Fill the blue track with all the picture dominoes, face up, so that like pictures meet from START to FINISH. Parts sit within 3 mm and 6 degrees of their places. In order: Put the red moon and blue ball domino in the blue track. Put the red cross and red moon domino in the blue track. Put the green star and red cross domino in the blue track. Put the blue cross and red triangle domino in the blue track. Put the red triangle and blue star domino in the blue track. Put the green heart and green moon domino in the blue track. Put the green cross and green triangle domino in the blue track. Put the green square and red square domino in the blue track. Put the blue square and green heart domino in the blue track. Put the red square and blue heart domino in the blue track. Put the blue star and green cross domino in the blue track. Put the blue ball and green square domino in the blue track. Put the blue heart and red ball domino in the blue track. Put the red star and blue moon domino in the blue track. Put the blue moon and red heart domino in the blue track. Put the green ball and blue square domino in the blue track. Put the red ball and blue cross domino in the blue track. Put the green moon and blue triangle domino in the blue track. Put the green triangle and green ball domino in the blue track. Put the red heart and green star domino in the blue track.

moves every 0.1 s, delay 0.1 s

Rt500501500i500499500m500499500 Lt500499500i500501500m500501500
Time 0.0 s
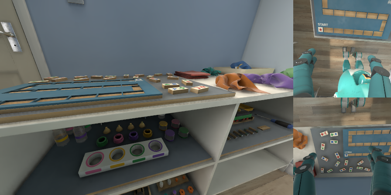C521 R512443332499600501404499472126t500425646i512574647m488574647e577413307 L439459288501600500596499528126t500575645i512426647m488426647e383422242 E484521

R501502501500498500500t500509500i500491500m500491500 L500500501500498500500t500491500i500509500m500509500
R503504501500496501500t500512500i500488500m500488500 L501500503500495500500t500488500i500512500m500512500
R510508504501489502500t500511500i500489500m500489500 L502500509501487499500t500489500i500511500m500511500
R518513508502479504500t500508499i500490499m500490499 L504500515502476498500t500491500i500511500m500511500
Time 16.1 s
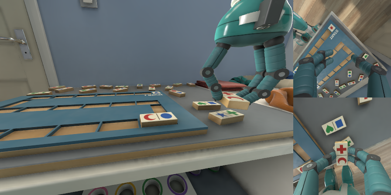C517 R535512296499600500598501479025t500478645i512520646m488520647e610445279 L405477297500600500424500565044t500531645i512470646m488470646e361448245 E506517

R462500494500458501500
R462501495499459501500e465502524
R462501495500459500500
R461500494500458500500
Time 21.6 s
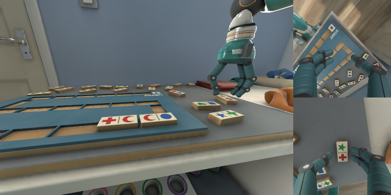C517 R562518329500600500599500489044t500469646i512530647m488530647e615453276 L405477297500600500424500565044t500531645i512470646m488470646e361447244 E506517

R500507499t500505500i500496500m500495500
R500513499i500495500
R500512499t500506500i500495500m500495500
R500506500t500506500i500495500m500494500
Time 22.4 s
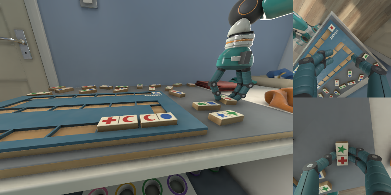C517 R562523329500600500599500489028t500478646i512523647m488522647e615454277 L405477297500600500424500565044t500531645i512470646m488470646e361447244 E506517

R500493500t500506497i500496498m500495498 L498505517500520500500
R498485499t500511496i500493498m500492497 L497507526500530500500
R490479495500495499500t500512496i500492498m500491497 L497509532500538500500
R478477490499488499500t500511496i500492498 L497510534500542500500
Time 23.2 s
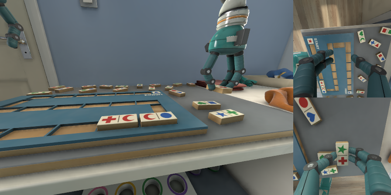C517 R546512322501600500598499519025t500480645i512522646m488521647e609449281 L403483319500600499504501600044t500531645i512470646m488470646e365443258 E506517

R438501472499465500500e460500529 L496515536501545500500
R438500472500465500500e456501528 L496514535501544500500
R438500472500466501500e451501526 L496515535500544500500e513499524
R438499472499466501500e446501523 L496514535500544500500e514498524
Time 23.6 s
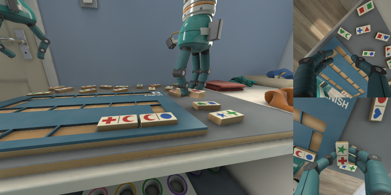C517 R519512309501600500576499565025t500480645i512522646m488521646e592449294 L401490335500600499564500577044t500531645i512470646m488470646e369443269 E506517

R438499472499466501500e440499519 L496513536501544500500
R438501471500465500500 L496514536500544500500
R438500472500465501500 L496512535500544500500
R440500473499467501500 L497510534500542500500
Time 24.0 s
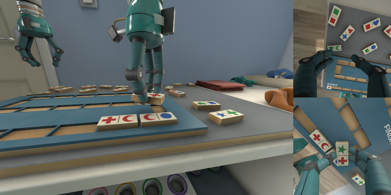C517 R489512295501600500527499596025t500480645i512522646m488521646e560450303 L399496353500600499599500514044t500531645i512470646m488470646e378443283 E506517

R447503476500471501500 L497509528500535500500
R456506480500476501500 L498507520501526500500
R473506488500485501500 L499505511501514500500
R488505495500493500500 L500503504501505500500
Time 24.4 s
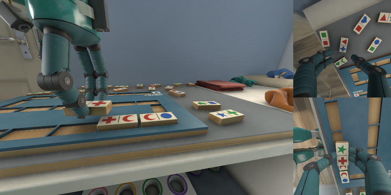C517 R469513286501600500490500599025t500480645i512522646m488521646e542452302 L398500363500600499596499471044t500531645i512470646m488470646e383446290 E506517

R497503499
R500501500500500501500 L500500499500501501500
hold
R500500500 L500500500500500500500
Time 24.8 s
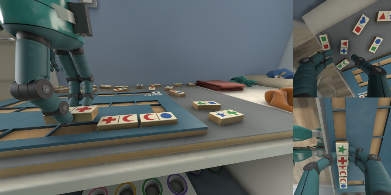C517 R466515284500600500484500599025t500480645i512522646m488521646e539453302 L398500364500600500594500466044t500531645i512470646m488470646e384446290 E506517

R500501500
R500504499500499500500
R500508498501499500500
R500509498
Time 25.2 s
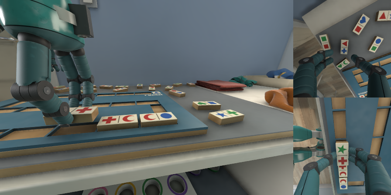C517 R466515284500600500483500599025t500480645i512522646m488521646e539453302 L398500364500600500594500467044t500531645i512470646m488470646e384446290 E506517

R500508499
R500506500
R500504500
R500502500
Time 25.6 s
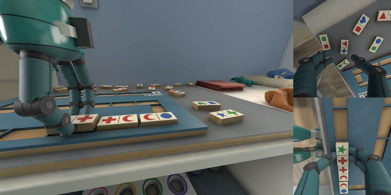C517 R466519284500600501483499599025t500480645i512522646m488521646e539455302 L398500364500600500594500467044t500531645i512470646m488470646e383446290 E506517

hold
hold
Rt500505498i500496499m500495499 L501508499
R500500500t500500501i500499500m500499500 L502518498
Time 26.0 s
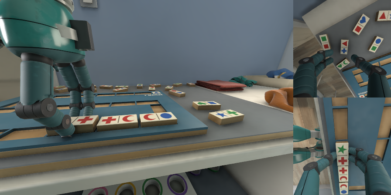C517 R466519284500600501483499599025t500480645i512522646m488521646e539455302 L398500364500600500594500467044t500531645i512470646m488470646e383446290 E506517

Rt500499500i500502500m500502500 L502528497
Rt500497500i500503500m500503500 L503534496
Rt500496500i500504500m500504500 L502531497e497507499
R500498500t500491500i500507500m500507500 L501522499e499503499
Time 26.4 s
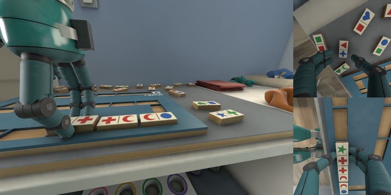C517 R466519284500600501483499599029t500478646i512523646m488523647e539455302 L399511362500600500594500467044t500531645i512470646m488470646e382449290 E506517

R500489500t500490500 L501511500
R501478500t500493500i500504500
R504471503500501500500t500498500
R511468506500503500500e512479498 L500500500
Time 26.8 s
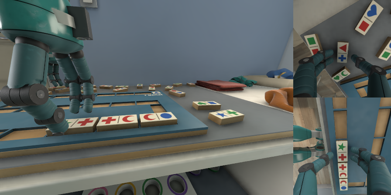C517 R466514284500600501483499599044t500469645i512530646m488529647e539453302 L400517362500600500594500467044t500531645i512470646m488470646e382451290 E506517

R526467515500509500500
R541467523500514500500
R552467527499517500500
R558467527499519500500
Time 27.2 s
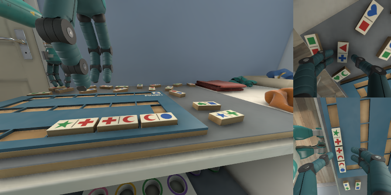C517 R477501290499600501495499600044t500469646i512530646m488530647e551445302 L400518362500600500594500467044t500531645i512470646m488470646e382451290 E506517

R561469524500520499500
R562471521500520499500e558486482
R563473516500519499500e558488477
R565476512500519499500e556492473
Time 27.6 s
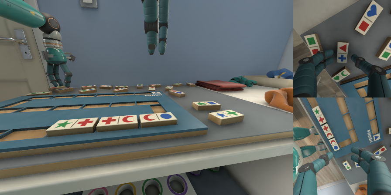C517 R502487301499600501524499597044t500469646i512530646m488530647e577439297 L400518362500600500594500467044t500531645i512470646m488470646e382451290 E506517

R566481508500520499500e554496469
R566485504499520500500e551498465
R565490499499519500500e549501461
R565494494500519499500e547503456
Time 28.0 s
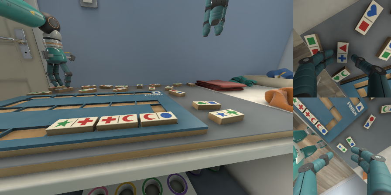C517 R531478305500600501551500586044t500469646i512530646m488530647e601437283 L400517362500600500594500467044t500531645i512470646m488470646e382450290 E506517

R565498489500520499500e544505451
R564499485500520500500e540507447
R563500480499520500500e535506442
R561500476499519500500
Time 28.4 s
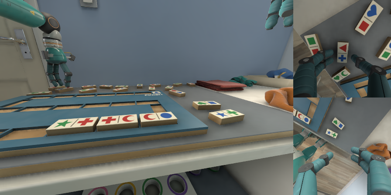C517 R559476301500600501574500568044t500469646i512530646m488530647e621439262 L400517362500600500594500467044t500531645i512470646m488470646e382450290 E506517

R559500471500519499500
R556500468500519499500
R551500467499518500500
R544499469499516500500
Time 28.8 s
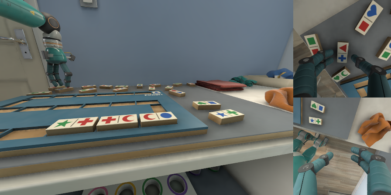C517 R585477289500600501590500544044t500469646i512530646m488530647e631442234 L400517362500600500594500467044t500531645i512470646m488470646e382450290 E506517

R529500478499511499500
R515500488500506499500
hold
hold
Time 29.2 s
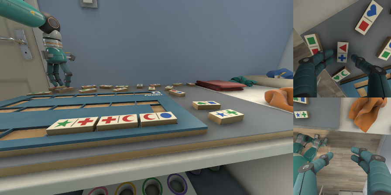C517 R599476279500600500596500528044t500469646i512530646m488530647e632443217 L400517362500600500594500467044t500531645i512470646m488470646e382451290 E506517

R500500501
hold
R500500500 L500501500t500496500i500504500m500504500
L501508501
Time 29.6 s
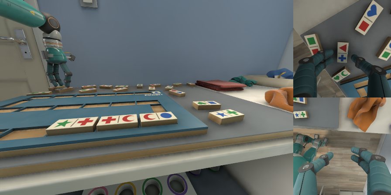C517 R599476279500600500596500527044t500469646i512530646m488530647e632443217 L400517362500600500594500467043t500531645i512471646m488471646e382451290 E506517

L502515501t500496500i500504500m500504500
L501514501t500496500i500504500m500504500
L500509500t500496500i500504500m500504500
Lt500496500i500504500m500504500
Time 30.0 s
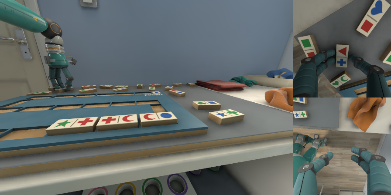C517 R599476279500600500596500527044t500469646i512530646m488530647e632443217 L400522363500600500594500467034t500526645i512475646m488475646e382452291 E506517

Lt500496500i500504500m500504500
Lt500496500i500504500m500504500
L500499500t500499500i500504500m500504500
L500493500t500498500i500501500m500501500
L501485499500499500500t500494498i500503499m500503499
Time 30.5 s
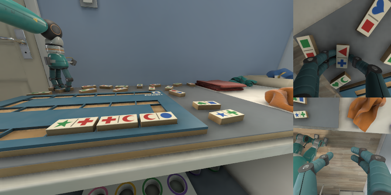C517 R599476279500600500596500527044t500469646i512530646m488530647e632443217 L400523363500600500594500467027t500523646i512479646m488479647e382452291 E506517

L504478494500494500500t500489496i500506498m500506498
L507477486500486500500t500489496m500507497
L512483476500476500500t500489497i500508498m500508498
L517491468500467500500t500490497
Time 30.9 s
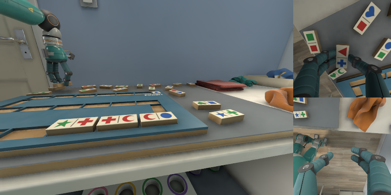C517 R599476279500600500596500527044t500469646i512530646m488530647e632443217 L402515360500600500597500476025t500521645i512479646m488479646e380449288 E506517

L519497463500463500500
L520500461500461500500e486492478
L520500461501460499500
L521500461500460499500
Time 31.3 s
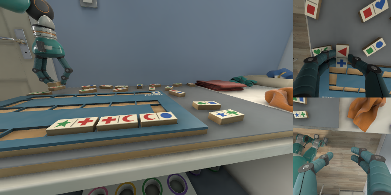C517 R599476279500600500596500527044t500469646i512530646m488530647e632443217 L409512344499600500596500528025t500521645i512479647m488479646e374446279 E506517

L520500461500460500500
L520500462500460500500
L520500462500460499500
L520500461500460499500
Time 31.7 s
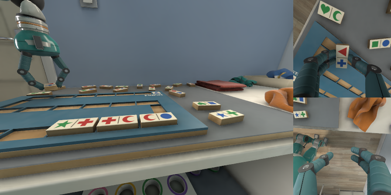C517 R599477279500600500596500527044t500469646i512530646m488530647e632443217 L419513325500600501559500581025t500521645i512479647m488479647e369445269 E506517

L520500461500460500500
L520500463499461500500
L518502467499466499500
L514505473500472500500
